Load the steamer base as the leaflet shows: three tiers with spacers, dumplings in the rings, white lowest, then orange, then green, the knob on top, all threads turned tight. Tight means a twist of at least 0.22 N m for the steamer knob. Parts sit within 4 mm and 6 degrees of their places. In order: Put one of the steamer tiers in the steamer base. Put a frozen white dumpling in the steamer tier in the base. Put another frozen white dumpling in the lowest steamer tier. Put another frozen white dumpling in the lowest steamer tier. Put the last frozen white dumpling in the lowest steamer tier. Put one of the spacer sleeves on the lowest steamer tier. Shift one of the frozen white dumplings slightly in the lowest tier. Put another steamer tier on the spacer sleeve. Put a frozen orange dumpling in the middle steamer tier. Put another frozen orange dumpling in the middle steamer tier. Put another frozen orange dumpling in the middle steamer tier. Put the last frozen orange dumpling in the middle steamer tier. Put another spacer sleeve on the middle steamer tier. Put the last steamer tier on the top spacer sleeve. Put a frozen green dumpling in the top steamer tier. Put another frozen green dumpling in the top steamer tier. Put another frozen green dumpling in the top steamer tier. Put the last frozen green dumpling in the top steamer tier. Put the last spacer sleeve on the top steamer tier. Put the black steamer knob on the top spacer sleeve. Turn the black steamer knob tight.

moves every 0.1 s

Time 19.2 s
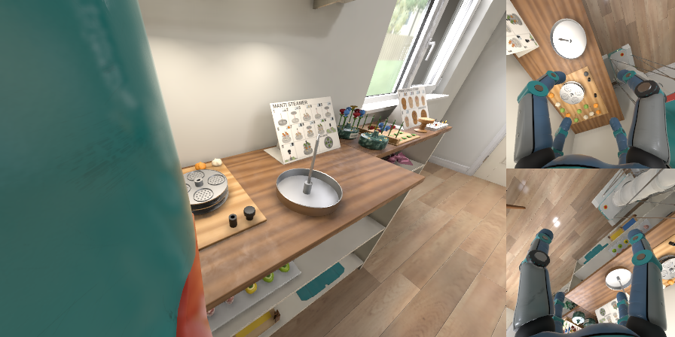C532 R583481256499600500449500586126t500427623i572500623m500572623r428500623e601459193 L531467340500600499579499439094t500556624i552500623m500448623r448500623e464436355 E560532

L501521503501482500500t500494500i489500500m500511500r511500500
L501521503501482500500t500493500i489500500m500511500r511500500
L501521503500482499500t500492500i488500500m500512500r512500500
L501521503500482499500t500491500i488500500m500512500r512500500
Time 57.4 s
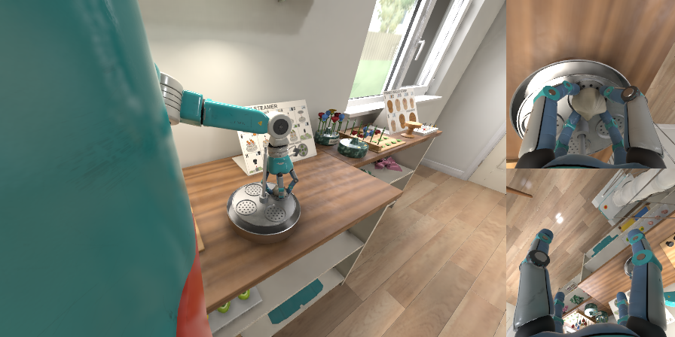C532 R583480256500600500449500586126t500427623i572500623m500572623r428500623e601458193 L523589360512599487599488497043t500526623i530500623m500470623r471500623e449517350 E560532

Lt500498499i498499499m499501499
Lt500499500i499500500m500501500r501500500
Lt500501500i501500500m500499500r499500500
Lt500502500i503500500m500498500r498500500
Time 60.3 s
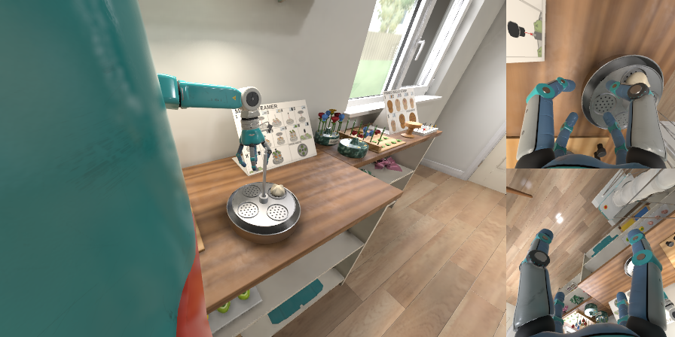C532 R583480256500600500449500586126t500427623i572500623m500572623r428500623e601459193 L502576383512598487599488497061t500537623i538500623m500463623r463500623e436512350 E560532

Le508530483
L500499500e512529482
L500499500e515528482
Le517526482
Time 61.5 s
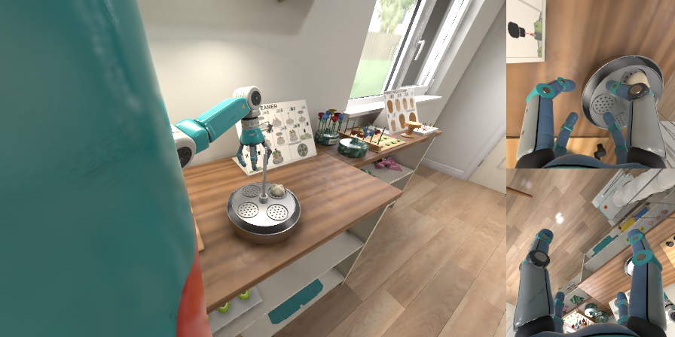C532 R583480256500600500449500586126t500427623i572500623m500572623r428500623e601458193 L502577383512598487599488497061t500537623i538500623m500463623r463500623e455537332 E560532

L485500503501501500500e484497503
L470502507502502501500e466492507
L458505511502503501500e454486509
L453506512502504501500e451481510
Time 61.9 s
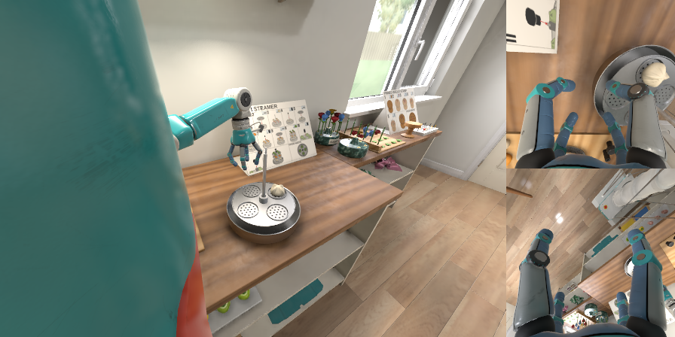C532 R583481256499600500449500586126t500427623i572500623m500572623r428500623e601459193 L491578386510599489599489494061t500537623i538500623m500463623r463500623e443534334 E560532

L450505511502505501500e455482506
L451505511502505501500
L450505512503504501500
L451505512503504502500
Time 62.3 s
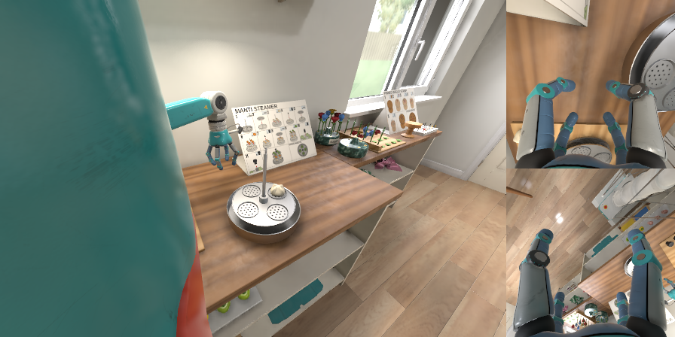C532 R583480256499600500449500586126t500427623i572500623m500572623r428500623e601458193 L470581391508599492599491487061t500537623i538500623m500463623r463500623e426527335 E560532

L450505512502504502500
L450505511502505502500
L450505511503505502500e481492495
L450506511503504502500e484493495
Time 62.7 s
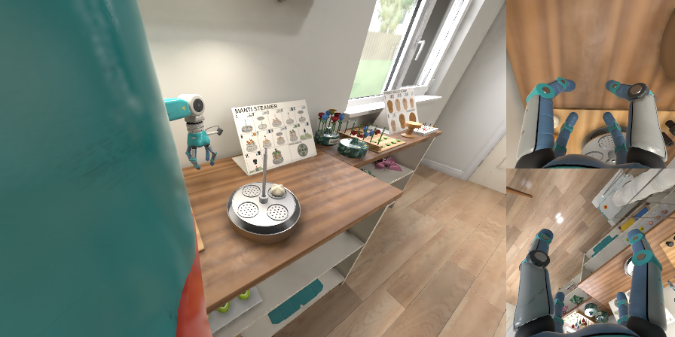C532 R583480256500600500449500586126t500427623i572500623m500572623r428500623e601458193 L448584396505600495598495480061t500537623i538500623m500463623r463500623e417523333 E560532

L451506511502504502500e487492497
L451505511502504502500e488491499
L453505510502504502500e490491500
L457504509502504502500e493492501
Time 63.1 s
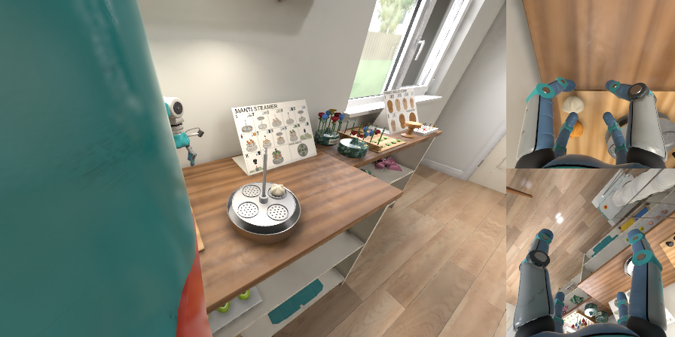C532 R583480256500600500449500586126t500427623i572500623m500572623r428500623e601458193 L427586401502600498597498474061t500537623i538500623m500463623r463500623e412519332 E560532

L466503507502503501500
L477502504501502501500
L487500503501501501500
L495499501
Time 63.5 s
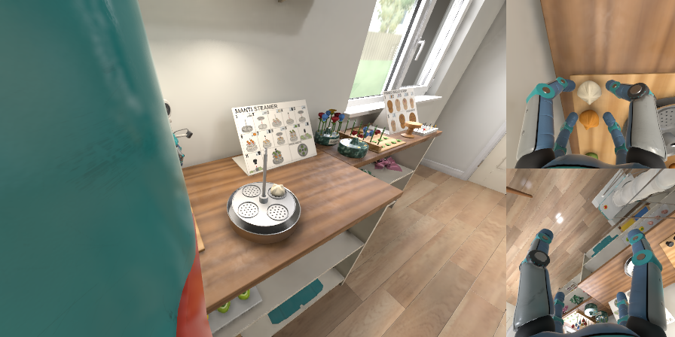C532 R583480256500600500449500586126t500427623i572500623m500572623r428500623e601458193 L416588403500600500596500471061t500537623i538500623m500463623r463500623e410517333 E560532

L498499500
hold
hold
hold
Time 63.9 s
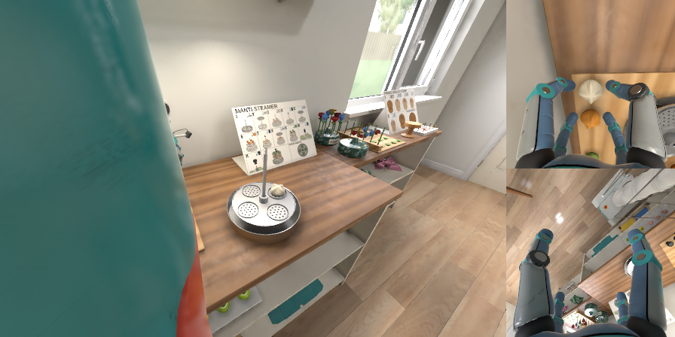C532 R583480256500600500449500586126t500427623i572500623m500572623r428500623e601458193 L416588404500600500596500471061t500537623i538500623m500463623r463500623e410517333 E560532

L496508497t500501500i501500500m500499500r498500500
L493518495500499500500
L494522496
L497521498500499500500
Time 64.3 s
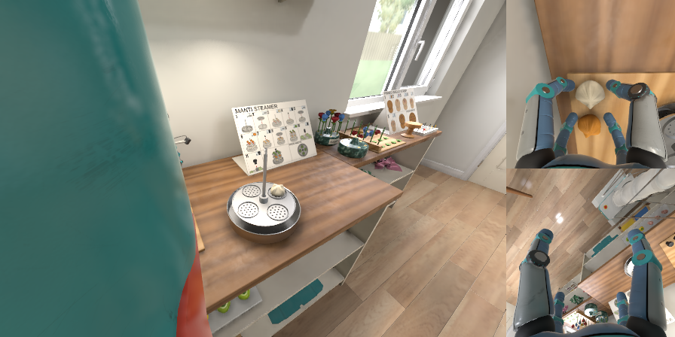C532 R583480256500600500449500586126t500427623i572500623m500572623r428500623e601458193 L414595402500600500596500472063t500538623i538500623m500462623r462500623e412519333 E560532

L498518499
L499514500
L500508500
hold
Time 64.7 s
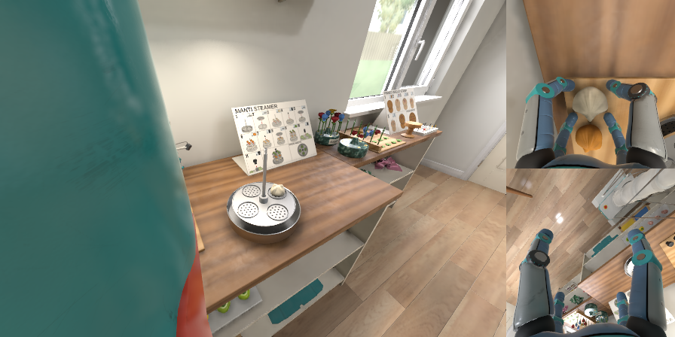C532 R583480256500600500449500586126t500427623i572500623m500572623r428500623e601458193 L414601402500600500596500472063t500538623i538500623m500462623r462500623e416520335 E560532

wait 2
Lt500495500i495500500m500505500r505500500
hold
Lt500494500m500505500
Lt500494500i495500500m500505500r505500500
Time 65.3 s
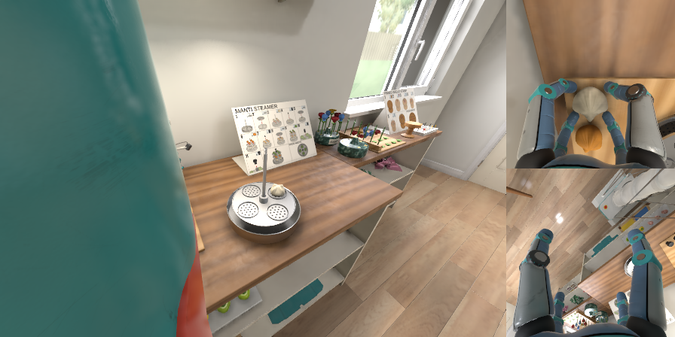C532 R583480256500600500449500586126t500427623i572500623m500572623r428500623e601458193 L414601402500600500596500472054t500533623i534500623m500466623r466500623e416520335 E560532

Lt500494500i495500500m500505500r505500500
Lt500494500m500505500r505500500
Lt500494500i496500500m500505500r505500500
Lt500499500i495500500m500500499r505500500
Lm500500499r499500500
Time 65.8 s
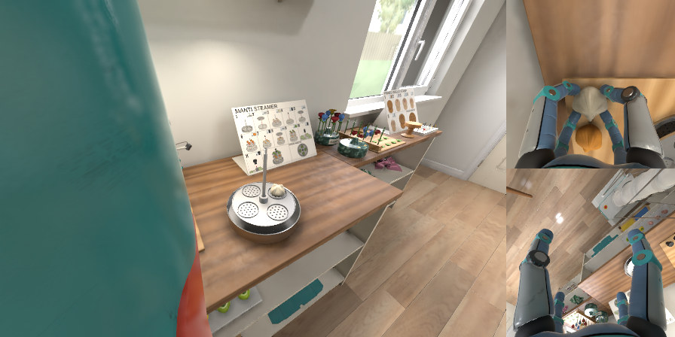C532 R583480256500600500449500586126t500427623i572500623m500572623r428500623e601458193 L414601402500600500596500472045t500528624i529500623m500469623r471500623e416520335 E560532

Lt500496498i498500499m500504499r503500499
L499491499t500494498i498500499m500506499r504500499
L499477499t500495499
L502467494m500505499e479494487
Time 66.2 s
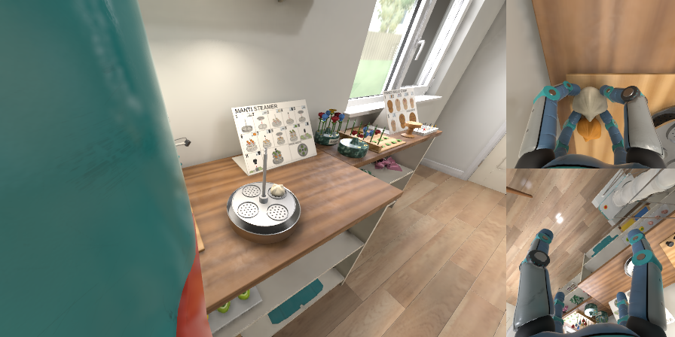C532 R583480256500600500449500586126t500427623i572500623m500572623r428500623e601459193 L414595402500600500596500472043t500527624i529500623m500470623r471500623e413519333 E560532

L509465483i497500499r504500499e474497479
L519471475e475499478
L531481473e485504481
L541488477
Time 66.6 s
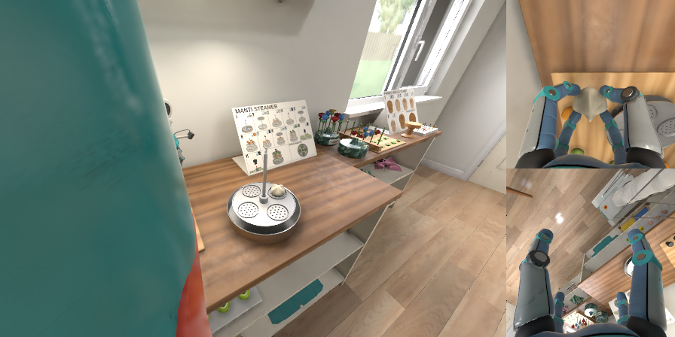C532 R583480256500600500449500586126t500427623i572500623m500572623r428500623e602459193 L424584392500600501596500472042t500526624i529500623m500470623r471500623e403519324 E560532

L546491484
L549492488
L549492489e516511505
L548492488500499500500
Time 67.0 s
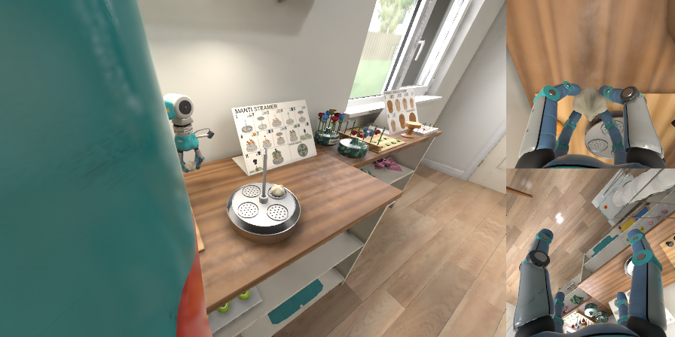C532 R583481256500600500449500586126t500427623i572500623m500572623r428500623e601459193 L445581387500600500596500473042t500526624i529500623m500471623r471500623e407523324 E560532

L548492488
L548492488
L549492488499500499500
L548492488
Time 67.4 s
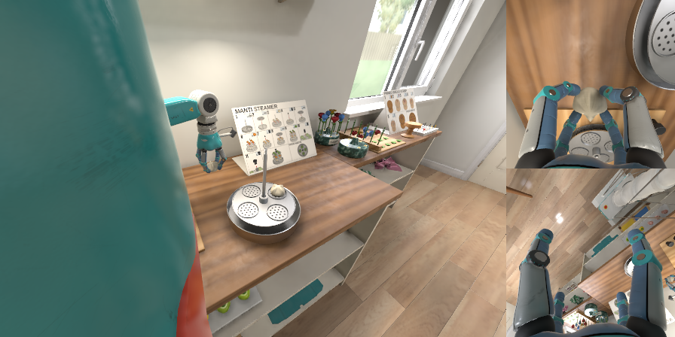C532 R583481256500600500449500586126t500427623i572500623m500572623r428500623e601459193 L466579382500600500596500473041t500526624i529500623m500471623r471500623e416527328 E560532

L548492487e523504513
L547493484e522502513
L545495480e520499514
L541498476e520502509
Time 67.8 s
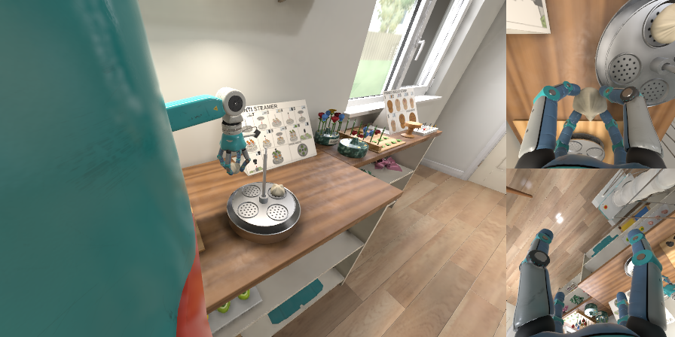C532 R583480256500600500449500586126t500427623i572500623m500572623r428500623e601458193 L487576374500600500596500473041t500526624i529500623m500471623r471500623e425527334 E560532

L537500474e517502506
L529502475e513501505
L520502480e509502502
L512501487
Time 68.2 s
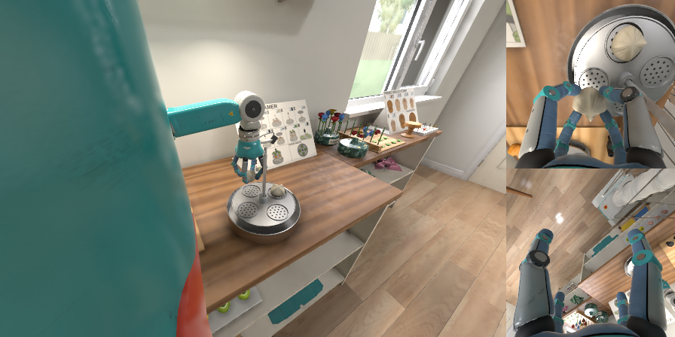C532 R583480256500600500449500586126t500427623i572500623m500572623r428500623e601459193 L498578365500600500596500473041t500526624i529500623m500471623r471500623e432528336 E560532

L505500494
L501499497
hold
hold
hold
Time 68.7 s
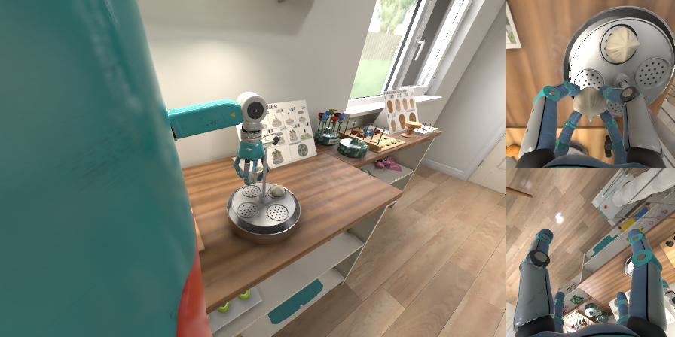C532 R583481256500600500449500586126t500427623i572500623m500572623r428500623e601459193 L499578364500600499596500473041t500526624i529500623m500471623r471500623e433529336 E560532

L499499500501499500500
hold
L500499500500500500500
hold
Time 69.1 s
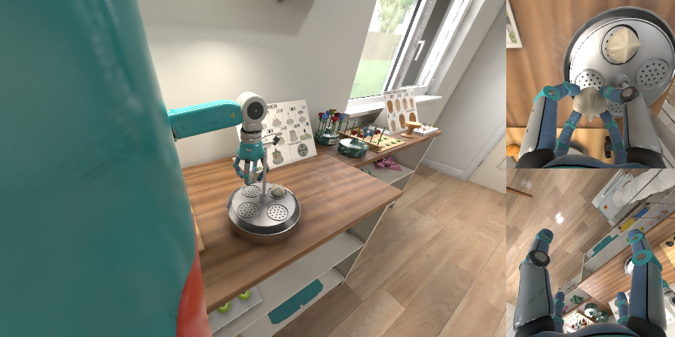C532 R583481256500600500449500586126t500427623i572500623m500572623r428500623e601459193 L499578364500600500597500474041t500526624i529500623m500471623r471500623e433529336 E560532

hold
hold
L499512500
L499526501
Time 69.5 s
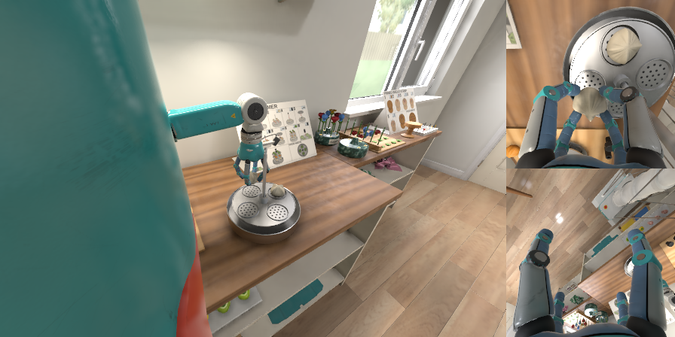C532 R583481256500600500449500586126t500427623i572500623m500572623r428500623e601459193 L499580364500600500597500474041t500526624i529500623m500471623r471500623e433529336 E560532

L499527501
L500520500
L499511500
L499503500
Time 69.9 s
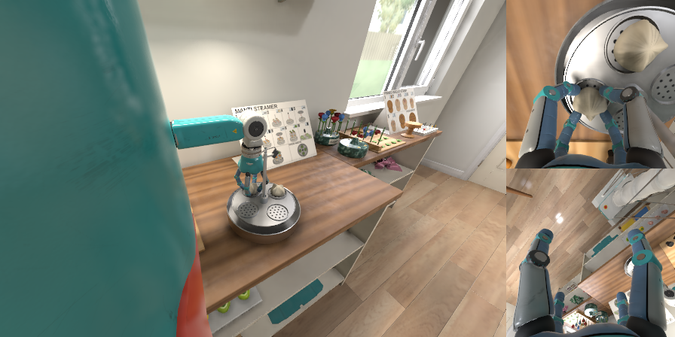C532 R583481256500600500449500586126t500427623i572500623m500572623r428500623e601459193 L499590365500600500597500474041t500526624i529500623m500471623r471500623e434531334 E560532

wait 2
Lt500499500i498500500m500501500r502500500
Lt500501500i499500500m500501500r500500501
Lt500502500i502500500m500498500r498500500
Lt500503500i503500500m500497500r497500500
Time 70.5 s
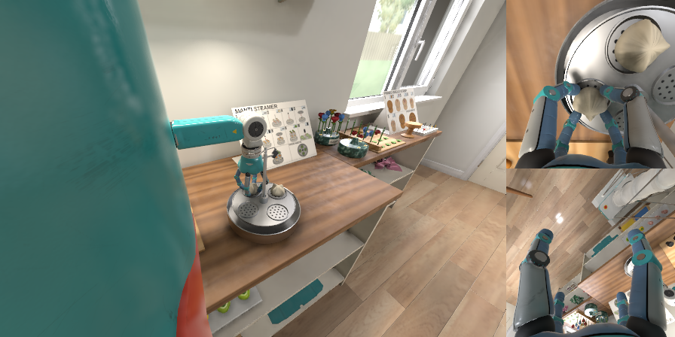C532 R583481256500600500449500586126t500427623i572500623m500572623r428500623e601459193 L499590365500600500597500474043t500527624i529500623m500470623r470500624e434531334 E560532

Lt500504500i504500500m500496500r496500500
Lt500509500i508500500m500492500r492500500
Lt500511499i506500500m500494500r492500499
Lt500510499i504500500m500496500r496500500
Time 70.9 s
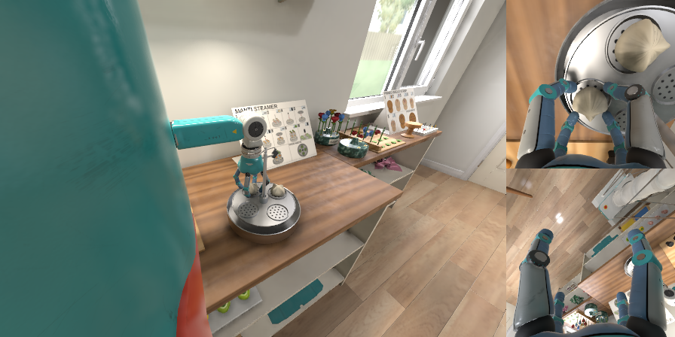C532 R583481256500600500449500586126t500427623i572500623m500572623r428500623e601459193 L499590365500600500597500474058t500535624i536500623m500464623r464500624e434531334 E560532

Lt500503500m500499500
Lt500499500r501500500
L500490499
L499475499e497496503
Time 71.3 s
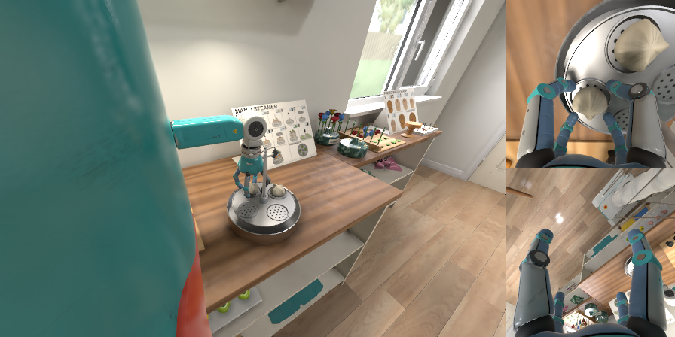C532 R583481256500600500449500586126t500427623i572500623m500572623r428500623e601459193 L499589364500600500597500474061t500538623i537500623m500463623r463500623e434531334 E560532

L491467506501499500500e491492505
L478471515500497500500e483488505
L465482520500495500500e475486502
L456492521500494500500e470487497
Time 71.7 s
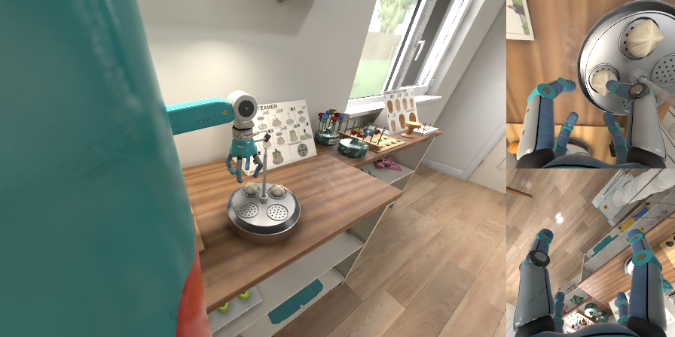C532 R583481256499600500449500586126t500427623i572500623m500572623r428500623e601459193 L491577370500600500598500478061t500538623i537500623m500463623r463500623e427526336 E560532

L450498515500494500500e466489491
L448501505500494500500e463490484
L447502497500494500500e462490479
L446503493500494500500e462490475
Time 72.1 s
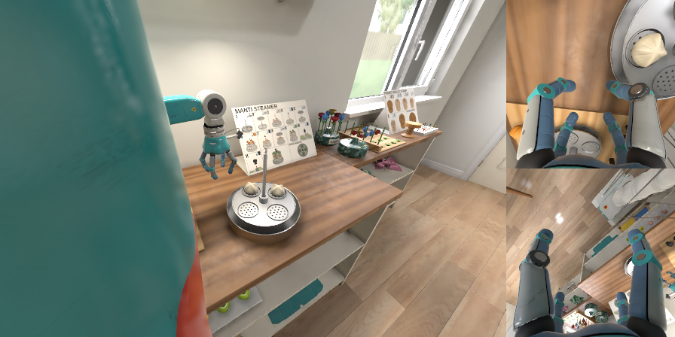C532 R583480256499600500449500586126t500427623i572500623m500572623r428500623e601459193 L469578373500600500599500487061t500538623i537500623m500463623r463500623e411522329 E560532

L447503490500494500500e464490473
L448503489500494500500e467489471
L449503487500494500500e469489469
L449503485500494500500e472488468
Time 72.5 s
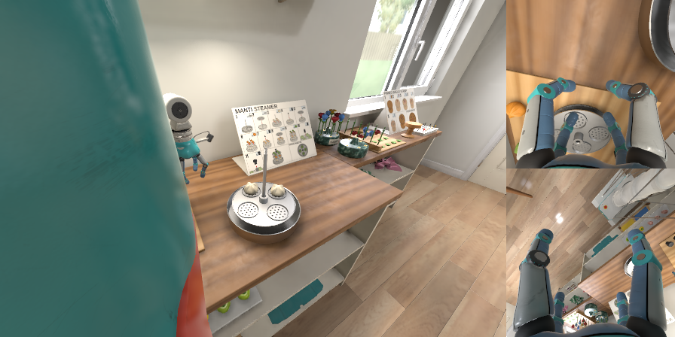C532 R583480256500600500449500586126t500427623i572500623m500572623r428500623e601458193 L446579368500600500600500496061t500538623i537500623m500463623r463500623e396517316 E560532

L449503483500493500500e474487467
L450503482500493501500e477488466
L451503480500494500500e480489465
L452503478500494500500e482487464
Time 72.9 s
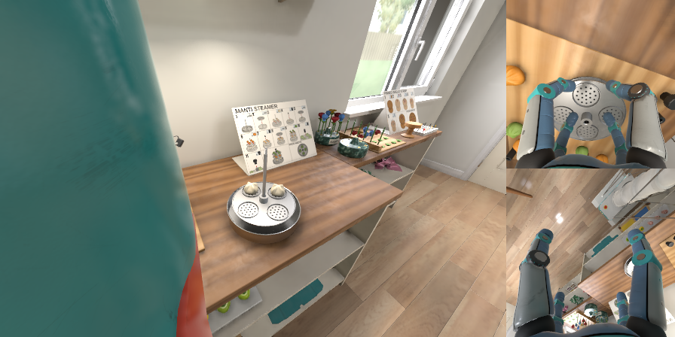C532 R583480256500600500449500586126t500427623i572500623m500572623r428500623e601458193 L424581361500600500600500506061t500538623i537500623m500463623r463500623e385511301 E560532

L452503476500494500500e485487464
L453503475500494500500e488488464
L453503473500494500500e493495460
L455503472500494500500e502507456
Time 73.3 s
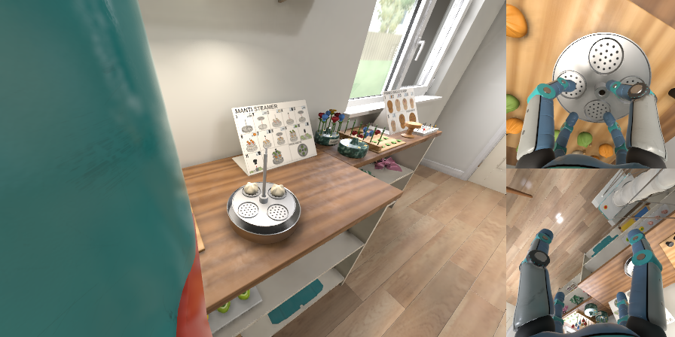C532 R583480256500600500449500586126t500427623i572500623m500572623r428500623e601459193 L404583350500600501599500515061t500538623i537500623m500463623r463500623e380507284 E560532

L456503470500494500500e510516454
L457503468499494501500e515520455
L459503467500494501500e518520460
L459503466500493500500e521519464
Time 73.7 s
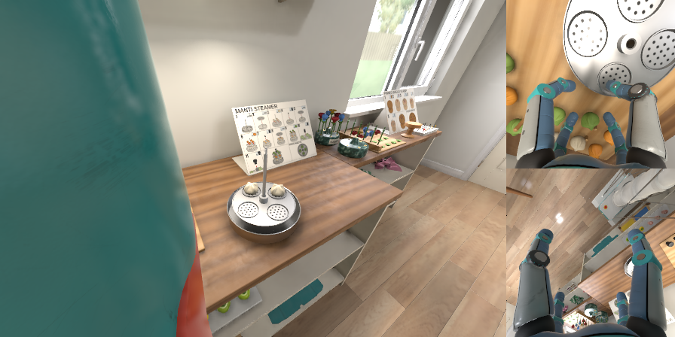C532 R583480256500600500449500586126t500427623i572500623m500572623r428500623e601458193 L385584336500600500597500524061t500538623i537500623m500463623r463500623e386514265 E560532

L460503465500493500500e522518469
L462503463500494500500e523517474
L464503461499494501500e518510477
L465503460499494501500e514505480
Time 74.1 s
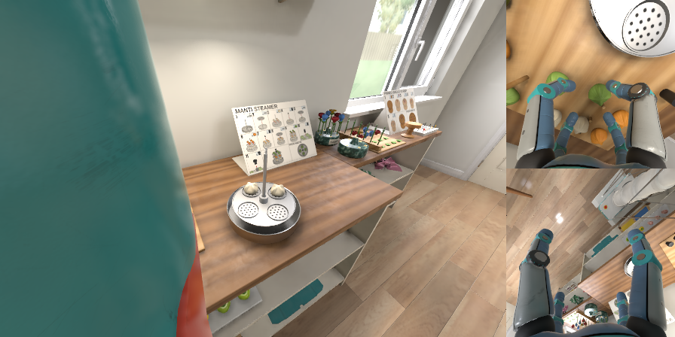C532 R583480256500600500449500586126t500427623i572500623m500572623r428500623e601458193 L369586319500600500594500534061t500538623i537500623m500463623r463500623e395520253 E560532

L466503461500494500500e512503483
L469503462500494500500e507498486
L474502468500495501500e504497489
L480501476500497501500e505502495
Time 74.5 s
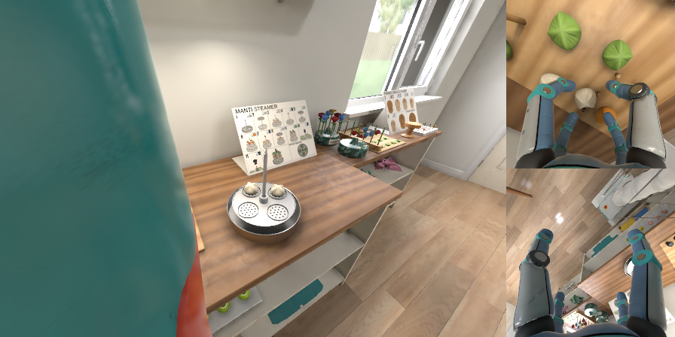C532 R583480256500600500449500586126t500427623i572500623m500572623r428500623e602459193 L355587303500600500591500542061t500538623i537500623m500463623r463500623e399520247 E560532

L488501485500498500500e505505499
L494500494e502503500
L498499498e501501500
hold
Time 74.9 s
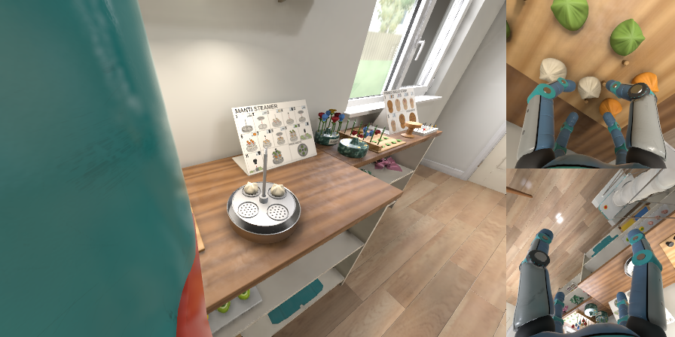C532 R583480256500600500449500586126t500427623i572500623m500572623r428500623e601458193 L352588299500600500590500543061t500538623i537500623m500463623r463500623e400521246 E560532

L500499500
L500500500
hold
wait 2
L500499500500494500500t500501500i502500500m500499500r499500500
